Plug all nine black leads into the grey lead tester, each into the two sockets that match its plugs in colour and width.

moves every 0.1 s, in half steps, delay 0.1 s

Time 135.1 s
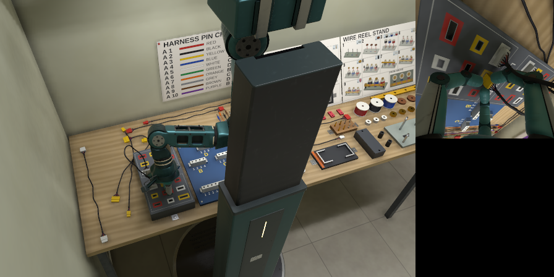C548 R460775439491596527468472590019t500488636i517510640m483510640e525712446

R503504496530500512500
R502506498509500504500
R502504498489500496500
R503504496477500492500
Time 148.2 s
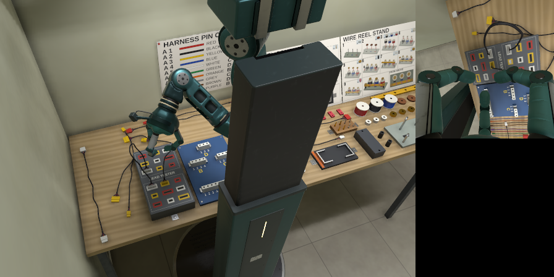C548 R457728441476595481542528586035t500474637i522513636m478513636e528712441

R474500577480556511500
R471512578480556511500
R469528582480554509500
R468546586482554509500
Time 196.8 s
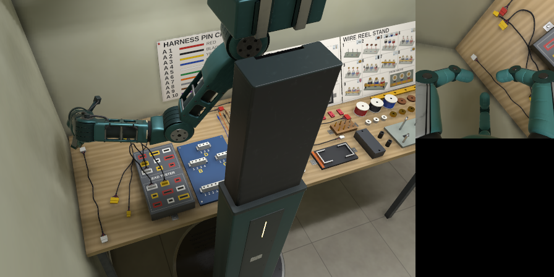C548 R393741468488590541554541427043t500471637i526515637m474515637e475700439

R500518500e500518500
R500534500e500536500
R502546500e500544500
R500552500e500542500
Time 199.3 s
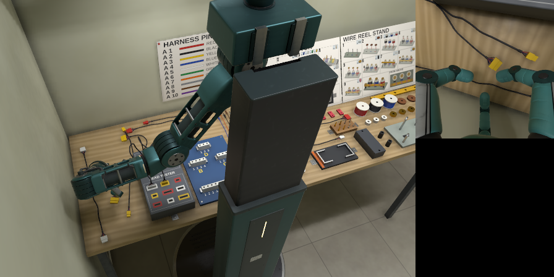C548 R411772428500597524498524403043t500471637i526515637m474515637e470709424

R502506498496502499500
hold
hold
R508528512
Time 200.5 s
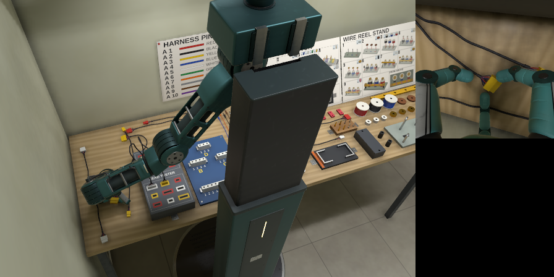C548 R415787432501598521495521402043t500471637i526515637m474515637e470710425

R500500500
hold
hold
Rt500507500i495497500m505497500
Rt500513500i490494500m510494500
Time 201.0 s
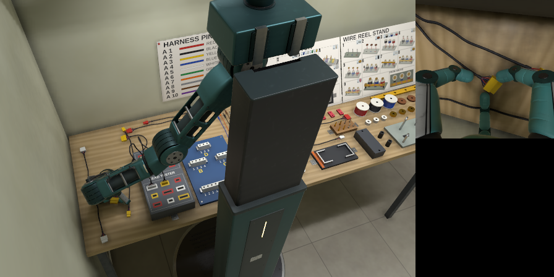C548 R415787432501598521495521402043t500471637i526515637m474515637e470710425

Rt500512500i489494500m511494500
Rt500509500i495497500m505497500
Rt500496499i496498497m504498497
Rt500499496i490494492m510494492
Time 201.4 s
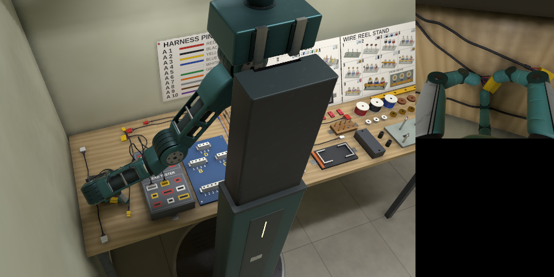C548 R415787432501598521495521402027t500484637i521512639m479512639e470710425

Rt500504494i483490487m517490487
Rt500510492i478487483m522487483
Rt500508495
Rt500503499
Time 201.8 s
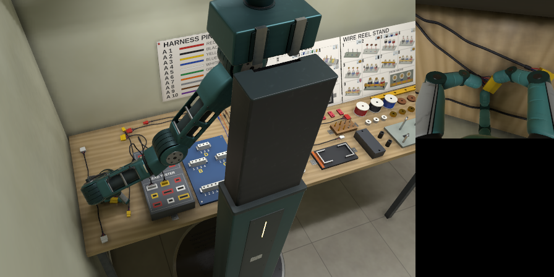C548 R415787432501598521495521402025t500487631i521512638m478512638e470710425

hold
hold
hold
hold
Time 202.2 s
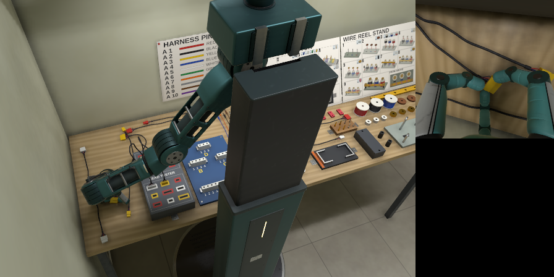C548 R415787432501598521495521402023t500490629i521512638m478513638e470710425

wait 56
R500494500
R500486500
R500476500
R500466500502498500500
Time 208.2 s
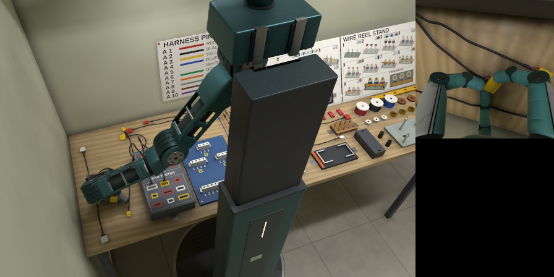C548 R415785432501598521495521402023t500490629i521512638m478512638e470710426

R492450499506490501500
R482438499512480502500
R470430499510470500500
R463426501507466497500
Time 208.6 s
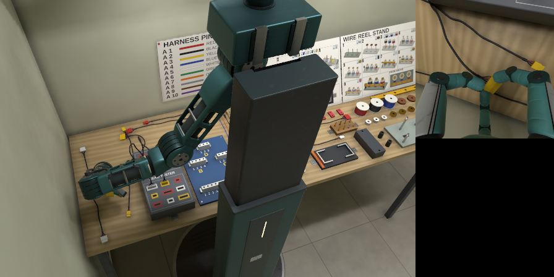C548 R412774432498597526505526404023t500490629i521512638m478512638e473712426

R467422512500470498500
R478420522496476499500
R484418530494482499500
R488418532496486499500
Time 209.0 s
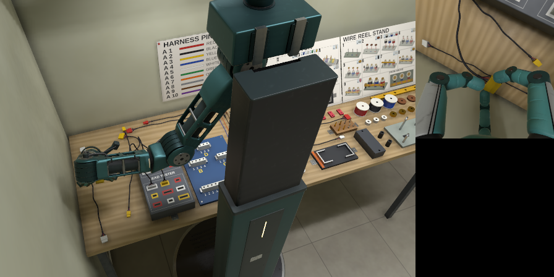C548 R405756435494597524525525407023t500490629i521512638m478512638e474713427

R488418530498488500500
R490420531498490500500
R492420531500490500500
R492418531502490500500
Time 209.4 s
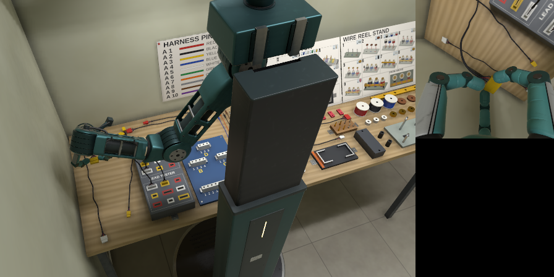C548 R403738442492597521533523409023t500490629i521512638m478512638e472713431

R492418531504490501500
R494420533506490501500
R494420535506490503500
R495422540506490503500
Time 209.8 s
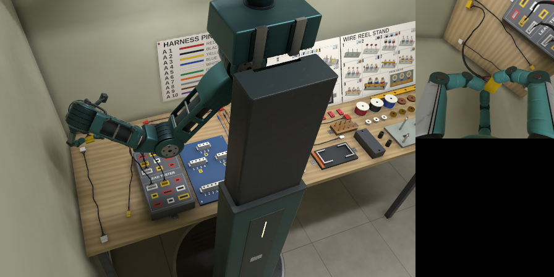C548 R401721449489597524540526412023t500490629i521512638m478512638e467709432

R494422542506490503500
R494422542508492503500
R497422540508490503500
R495424540508490503500
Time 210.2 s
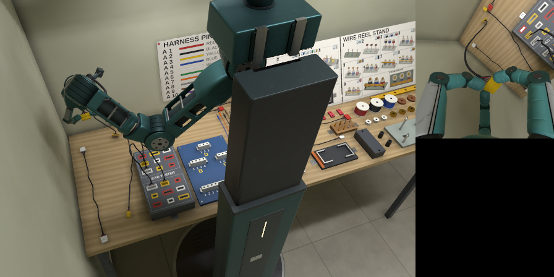C548 R400703458485595527546531417023t500490629i521512638m478512638e461704435

R493424539508490503500
R492422541508488503500
R492422541507486505500
R491426539507486505500
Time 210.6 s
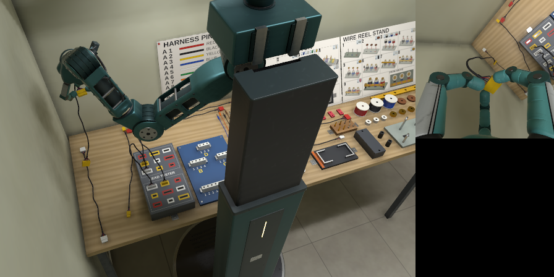C548 R399686467480593530552536423023t500490629i521512638m478512638e453697438

R493444529507490505500
R494464519
R499484508502498502500
hold
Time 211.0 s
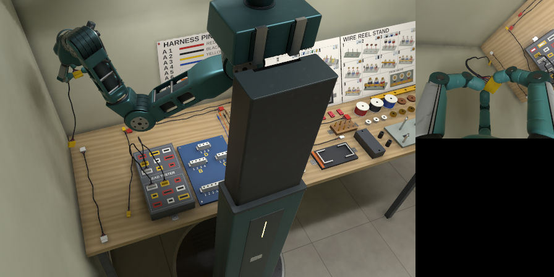C548 R397675473475591532556541428023t500490629i521512638m478512638e448691442

hold
R500500500
hold
hold
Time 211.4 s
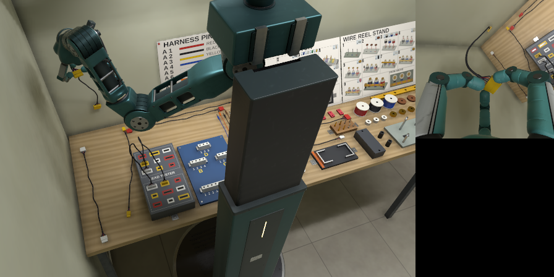C548 R397676473475591533556541428023t500490629i521512638m478512638e448691442

hold
hold
hold
hold
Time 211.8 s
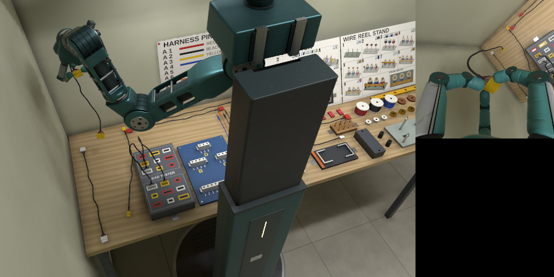C548 R397676473475591533556541428023t500490629i521512638m478512638e448691442

hold
hold
hold
hold
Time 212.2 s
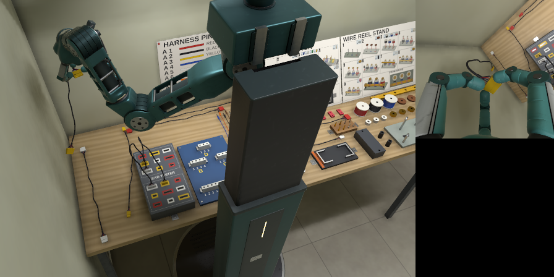C548 R397676473475591532556541428023t500490629i521512638m478513638e448691442

hold
hold
hold
hold
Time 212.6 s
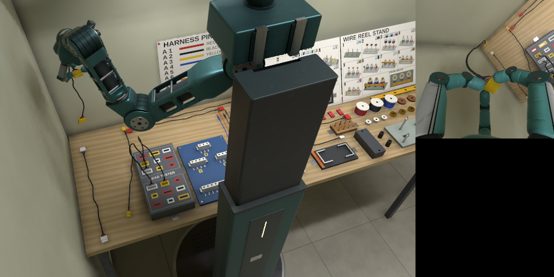C548 R397676473475591532556541428023t500490629i521512638m478512638e448691442

hold
hold
hold
hold
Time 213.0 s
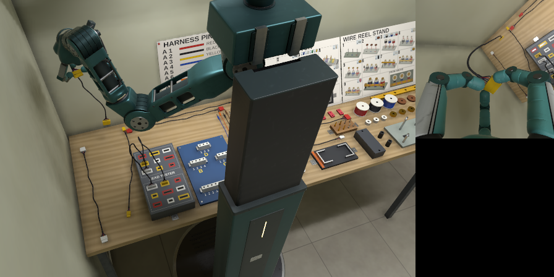C548 R397676473475591532556541428023t500490629i521512638m478512638e448691442

hold
hold
hold
hold
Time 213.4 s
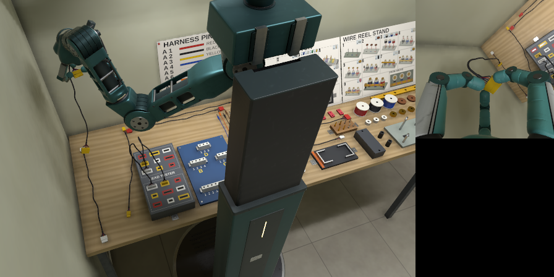C548 R397676473475591532556541428023t500490629i521512638m478512638e448691442

hold
hold
hold
hold
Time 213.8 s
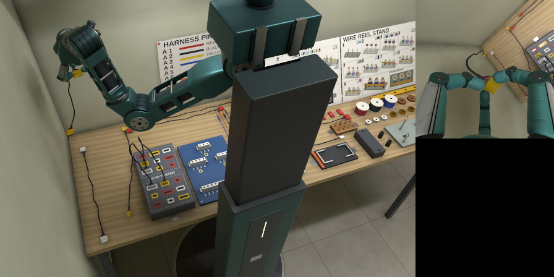C548 R397676473475591532556541428023t500490629i521512638m478512638e448691442

hold
hold
hold
hold
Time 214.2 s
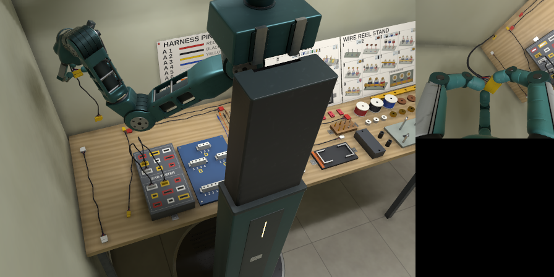C548 R397676473475591532556541428023t500490629i521512638m478512638e448691442

hold
hold
hold
hold
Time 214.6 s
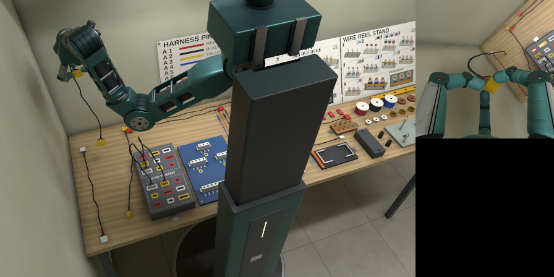C548 R397676473475591532556541428023t500490629i521512638m478512638e448691442

hold
hold
hold
hold
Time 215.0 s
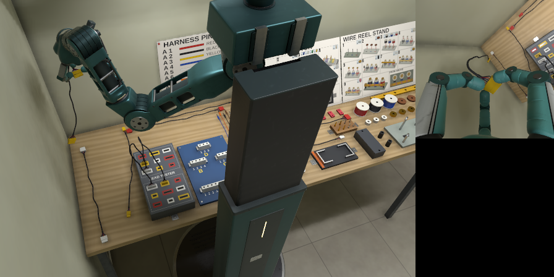C548 R397676473475591532556541428023t500490629i521512638m478512638e448691442

hold
hold
hold
hold
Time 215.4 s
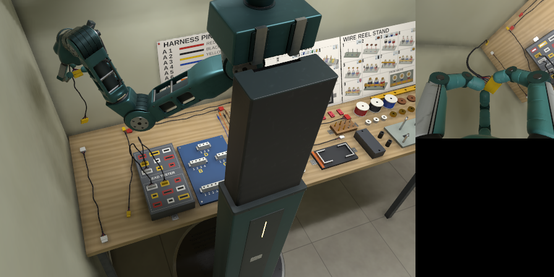C548 R397676473475591532556541428023t500490629i521512638m478512638e448691442

hold
hold
hold
hold
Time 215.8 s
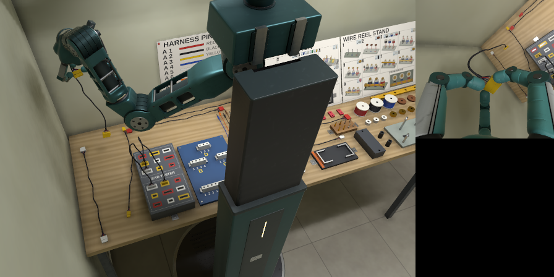C548 R397676473475591532556541428023t500490629i521512638m478512638e448691442

hold
hold
hold
hold
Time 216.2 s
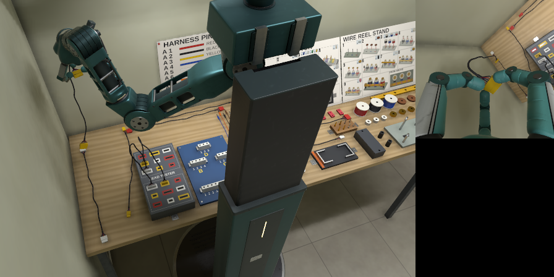C548 R397676473475591532556541428023t500490629i521512638m478512638e448691442

hold
hold
hold
hold
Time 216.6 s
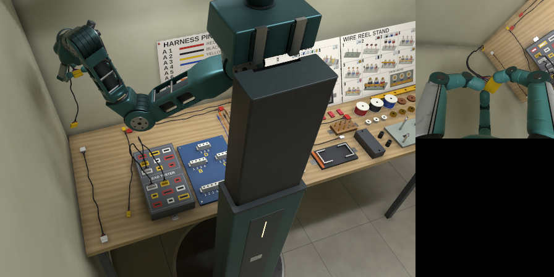C548 R397676473475591532556541428023t500490629i521512638m478512638e448691442

hold
hold
hold
hold
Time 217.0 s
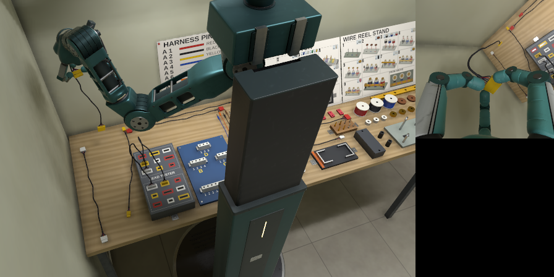C548 R397676473475591532556541428023t500490629i521512638m478512638e448691442

hold
hold
hold
hold
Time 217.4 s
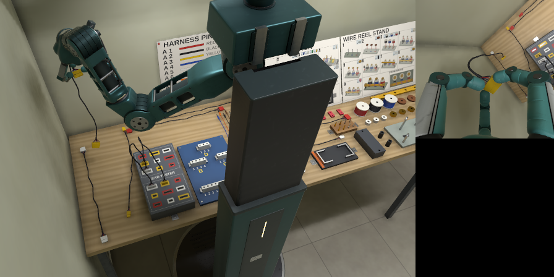C548 R397676473475591532556541428023t500490629i521512638m478512638e448691442

hold
hold
hold
hold
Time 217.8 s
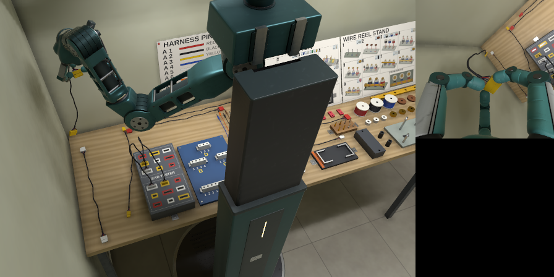C548 R397676473475591532556541428023t500490629i521512638m478512638e448691442

hold
hold
hold
hold
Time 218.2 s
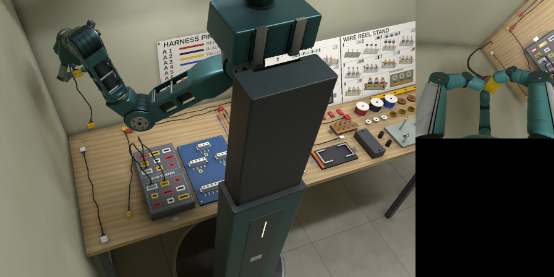C548 R397676473475591532556541428023t500490629i521512638m478512638e448691442

hold
hold
hold
hold
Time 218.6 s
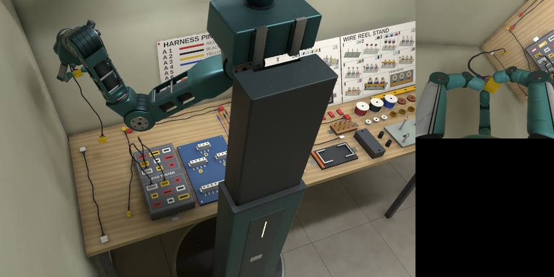C548 R397676473475591532556541428023t500490629i521512638m478512638e448691442

hold
hold
hold
hold
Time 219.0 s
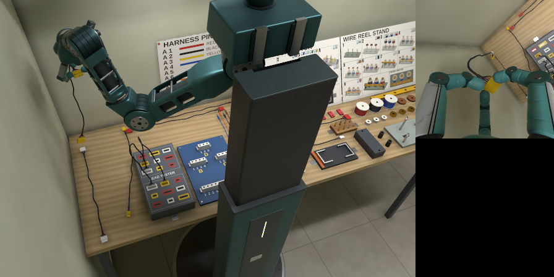C548 R397676473475591532556541428023t500490629i521512638m478512638e448691442

hold
hold
hold
hold
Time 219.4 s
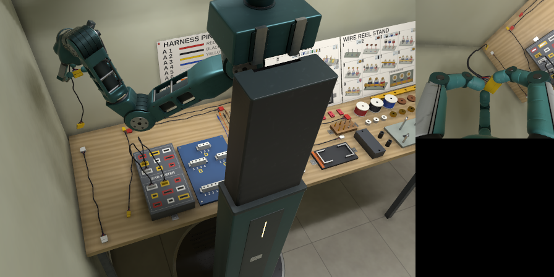C548 R397676473475591532556541428023t500490629i521512638m478512638e448691442

hold
hold
hold
hold
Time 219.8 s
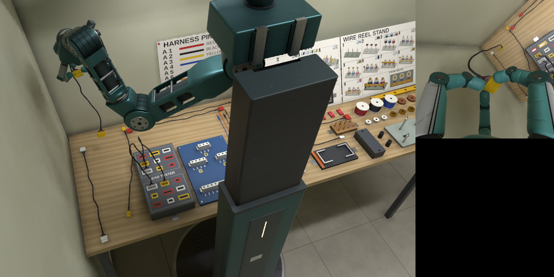C548 R397676473475591532556541428023t500490629i521512638m478512638e448691442

hold
hold
hold
hold
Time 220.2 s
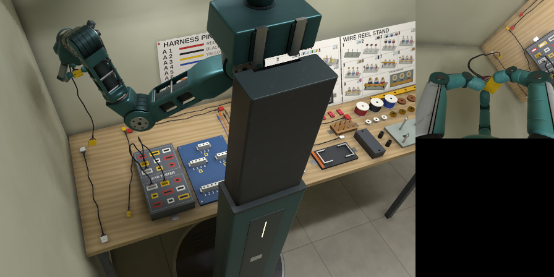C548 R397676473475591532556541428023t500490629i521512638m478512638e448691442

hold
hold
hold
hold
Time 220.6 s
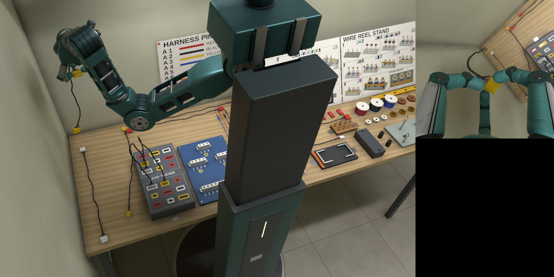C548 R397676473475591532556541428023t500490629i521512638m478512638e448691442

hold
hold
hold
hold
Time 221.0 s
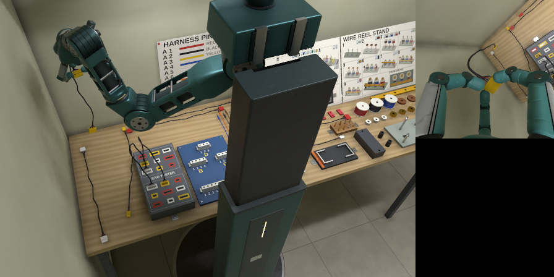C548 R397676473475591532556541428023t500490629i521512638m478512638e448691442

hold
hold
hold
hold
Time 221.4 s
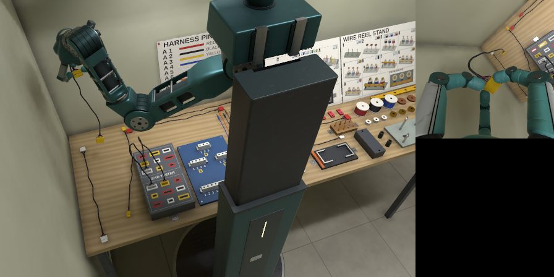C548 R397676473475591532556541428023t500490629i521512638m478512638e448691442

hold
hold
hold
hold
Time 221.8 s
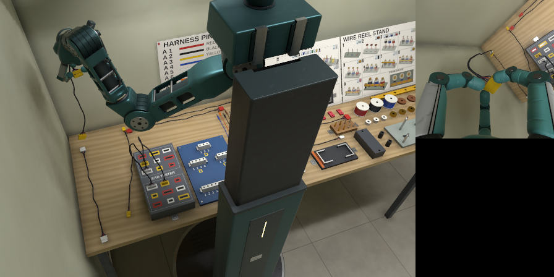C548 R397676473475591532556541428023t500490629i521512638m478512638e448691442

hold
hold
hold
hold
